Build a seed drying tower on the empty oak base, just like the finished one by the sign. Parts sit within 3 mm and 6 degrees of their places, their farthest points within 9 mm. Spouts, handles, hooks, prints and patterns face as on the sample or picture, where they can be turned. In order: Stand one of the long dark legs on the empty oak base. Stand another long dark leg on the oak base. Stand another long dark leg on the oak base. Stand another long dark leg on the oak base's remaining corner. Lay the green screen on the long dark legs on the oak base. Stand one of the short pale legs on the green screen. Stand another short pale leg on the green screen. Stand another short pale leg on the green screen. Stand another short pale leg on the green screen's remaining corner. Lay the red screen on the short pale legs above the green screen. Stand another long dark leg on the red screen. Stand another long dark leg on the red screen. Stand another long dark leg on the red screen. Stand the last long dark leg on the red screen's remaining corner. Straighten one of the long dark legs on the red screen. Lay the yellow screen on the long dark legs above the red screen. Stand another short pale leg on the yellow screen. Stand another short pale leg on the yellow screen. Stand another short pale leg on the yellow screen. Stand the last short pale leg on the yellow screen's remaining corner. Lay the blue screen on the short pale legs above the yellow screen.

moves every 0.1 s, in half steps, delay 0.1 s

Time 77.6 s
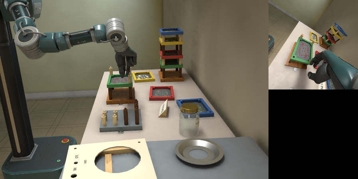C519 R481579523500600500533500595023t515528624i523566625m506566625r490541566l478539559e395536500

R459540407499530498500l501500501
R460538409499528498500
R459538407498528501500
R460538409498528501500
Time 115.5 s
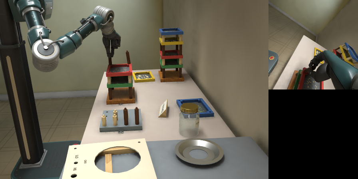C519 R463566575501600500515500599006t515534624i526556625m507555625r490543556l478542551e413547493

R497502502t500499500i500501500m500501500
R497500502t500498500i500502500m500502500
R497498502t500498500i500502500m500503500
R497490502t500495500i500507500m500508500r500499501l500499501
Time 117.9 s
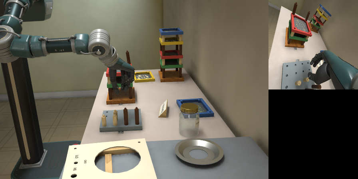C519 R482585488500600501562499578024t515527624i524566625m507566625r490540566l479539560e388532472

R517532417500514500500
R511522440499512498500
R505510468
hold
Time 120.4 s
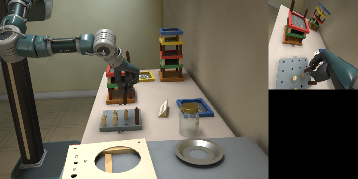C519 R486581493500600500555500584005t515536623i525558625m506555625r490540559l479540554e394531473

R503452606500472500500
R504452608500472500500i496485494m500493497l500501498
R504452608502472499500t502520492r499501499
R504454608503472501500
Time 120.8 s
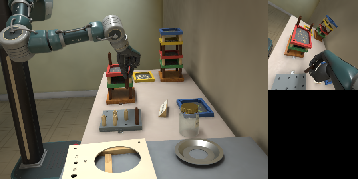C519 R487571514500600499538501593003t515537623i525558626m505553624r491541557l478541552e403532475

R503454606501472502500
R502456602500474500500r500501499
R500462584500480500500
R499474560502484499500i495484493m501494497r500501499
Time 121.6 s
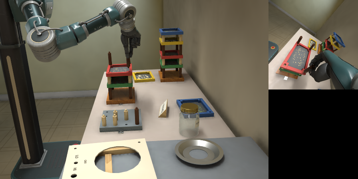C519 R488560540501600500515500599004t517537623i523560626m506552624r490543556l478541551e417535482

Rt499513496i498485495m500500499l500501500
Rr500501500
Rt498513496m500499500
Ri496485494
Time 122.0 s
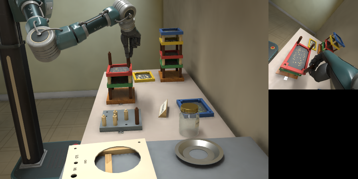C519 R488560540501600500515500599004t516537623i525559626m506553624r490543556l478542551e417535482

hold
R498502504
R499506506
R500510507
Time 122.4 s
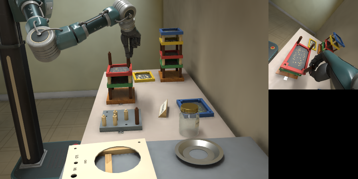C519 R488560540501600500515500599004t515536624i524559626m505553624r490543556l478542551e417535483

R501510504t501512495i498487494m501499499
R499512503
R498512501
R497512502t501514495i496486495
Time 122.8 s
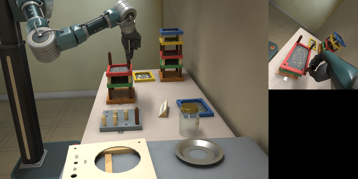C519 R488563541501600500515500599005t515536623i525558625m506554624r490543556l478542551e417536483

R497508502
R497508502
R497508499
R496514498
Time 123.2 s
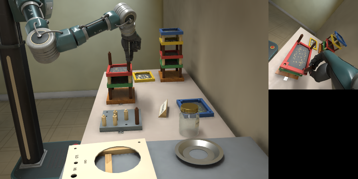C519 R488564541501600500515500599004t515537623i525559626m506553624r490543556l478542551e416536483

R495524496t501517494i496483493m500497499
R495528496t502520492i496482492m500496498
Rm500496499
Rt506520492i496482492m500499500
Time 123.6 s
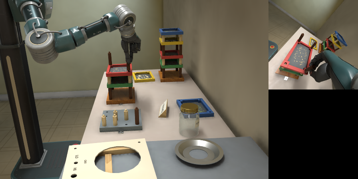C519 R488567541501600501515499599002t511538622i525558625m506551623r490543556l478542551e415537483

Rt508519492
hold
hold
R497498502
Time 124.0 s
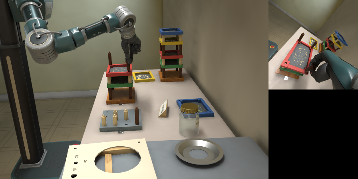C519 R488567541501600501515499599001t511538622i525558625m506551623r490543556l478542551e415537483

R497488502t509519493i495481492
R498480501
R497474502
R497480502t510518493i492480491
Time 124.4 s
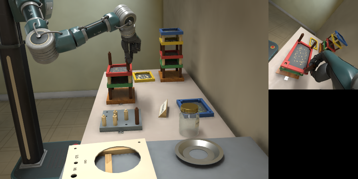C519 R488564540500600500515500599001t512539622i528557625m506552623r490543556l478542551e416536483

Rt510516494i492482492m500499500
Rt510515494i495483492m500500501
Ri500482493m500504502
Rt504517494i499480492
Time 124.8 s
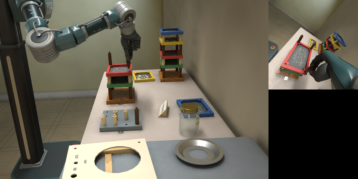C519 R487563540501600500515500599003t517537623i522561626m506550623r490543556l478542551e416535483

Rt504517493i498478490m500502500
Rt504518493i497479491m500493495
hold
hold
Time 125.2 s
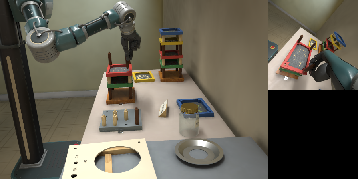C519 R487563540501600500515500599002t515538623i525560626m506549622r490543556l478542551e416535483

R503502501506500501500t506519492i497479491m499498500
R506506501510500501500
R507510500510500501500
R503510501506500501500t507518493m500498499
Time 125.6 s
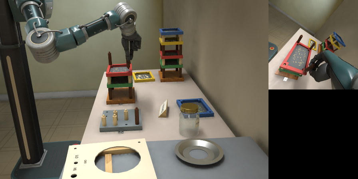C519 R488564541500600505515496599000t514538623i527559625m505547621r490543556l478542551e416537483

R500508500503500501500
R498508501
R498508501t508516494i492482492m500500499
R498508501t508514495i493483493
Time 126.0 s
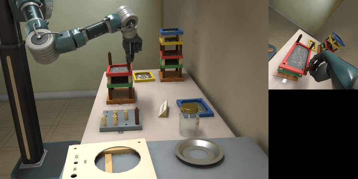C519 R489566540500600507515494599000t514538623i528558625m505547621r490543556l478542551e415537484

R498506501i494484493m500501500
R498506501t507517493i496481492m500499500
Rt506519493i496480492
Rt506520492m500498499
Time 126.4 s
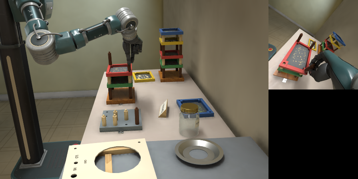C519 R489567540500600507515494599002t516536623i523560626m505547621r490543556l478542551e415538484

Ri496480491
Rt506518493i493480491
Rt506516494i494482492m500501500
Ri497482493
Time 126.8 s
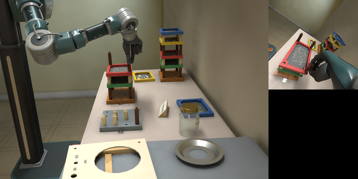C519 R489567540500600507515494599001t516537623i523560626m505546620r490543556l478542551e415538484

Ri497481492
Rt506517493
hold
Rt506520492i499480491m500499500
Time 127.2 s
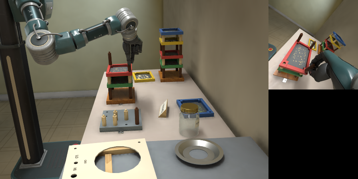C519 R489567540500600507515494599002t516536623i521560626m505547620r490543556l478542551e415538484

R498504501t505520492
R498510501
R496516501t504519492i495480491
R496516501
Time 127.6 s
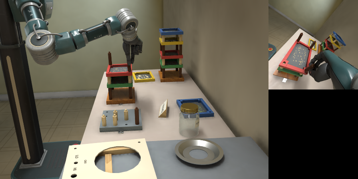C519 R489568540500600507515493599001t516537623i526559625m505546620r490543556l478542551e415538484

hold
hold
hold
hold
hold
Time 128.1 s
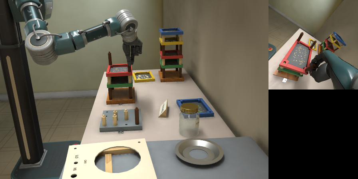C519 R489569540500600507515493599001t514537623i523560625m505546620r490543556l478542551e415538484

R498506501
R498504501t506514496i498485495
R499502503t502505499i499495499
R497500502t500499500i500501500m500501500
Rm500502500
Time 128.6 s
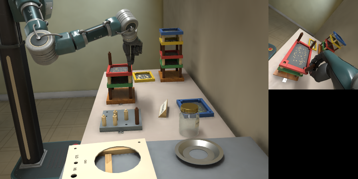C519 R489568540500600507515493599002t514536623i523561626m505546620r490543556l478542551e415538484

R497500502t500498499i500501499m500503500
R497498502t500498500i499502500m500503501
R495494503t500494500i499505500m500510502r500499501l500499501
R494488502t501493501i500506500m501517504r500500503l501498504
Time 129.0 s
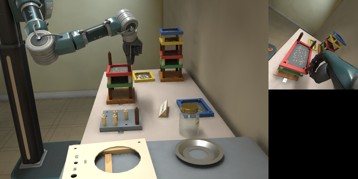C519 R489568540500600507515494599009t514533623i523564626m505551621r490543556l478542551e415538484

R494480502t501495501i501503500m501520504r500499504l500499503
R497464502i501500500m501511503r500499503l501498505
R497450499m500502502r500498506l500500503
R501444480500506500500m500498501l500500503
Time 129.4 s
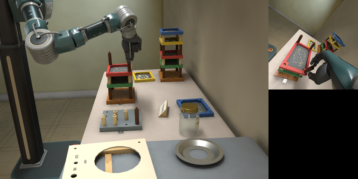C519 R488562540500600506515494599024t515528624i524567626m506568625r490541561l478540556e416536483

R502454456498512501500m500498500r500499504l500500502
R505490432498518501500
R505528417498522501500r500500501
R507550409497526499500r500500501l501500501
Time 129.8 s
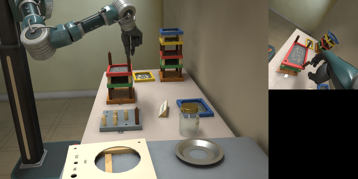C519 R490559528500600506526494596023t515528624i524566626m506566625r490540565l478540558e412532478

R508552406496526501500
R508552406496524501500l500499501
R509554408496524501500l500499501
R509554408497524499500
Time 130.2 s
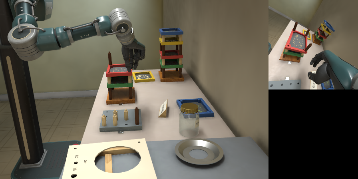C519 R492570509500600504542497591023t515528624i524566626m506566625r490540566l478539560e404531474

R507552409497526499500
R507552409496526501500
R507552409496526501500
R507550409496524501500
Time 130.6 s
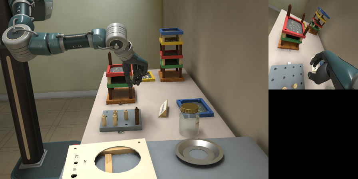C519 R494581490500600502558498582023t515528624i524566626m506566625r490540566l479539560e401532474

R506548415497522499500
R505538432497518499500
R502528453497514499500
R501514476497508499500
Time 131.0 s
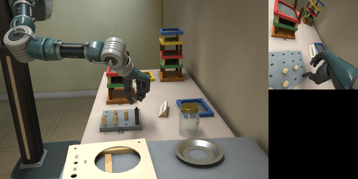C519 R495589476500600501568499574023t515528624i524566626m506566625r490540566l479539560e403533475

R499504491
hold
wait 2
R498514501
R497530499t500501501i500496500m500497500
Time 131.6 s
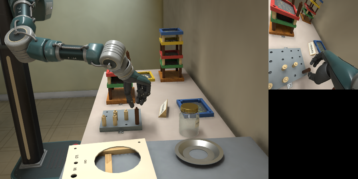C519 R495590474500600500569500573023t515528624i524566626m506566625r490540566l479539560e403533475

R497542502t500504501i500494500m500495500
R497536502t500504500i500494500m500495500
R497522502t500506500i500494500m500495500
Rt500506500i500494500m500495500
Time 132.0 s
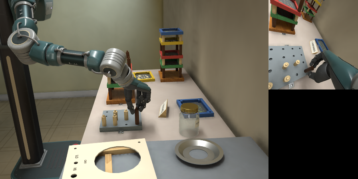C519 R495598474500600500569500573014t515531625i524560626m506561625r490540566l479539560e404536478

R498498501t500505500m500495500
Rt500504499i500497499m500498499
R498498501t501511496i499495497m499496497r500500498l500501498
R497492502t502517493i498492496m499493496r500500497l501500497
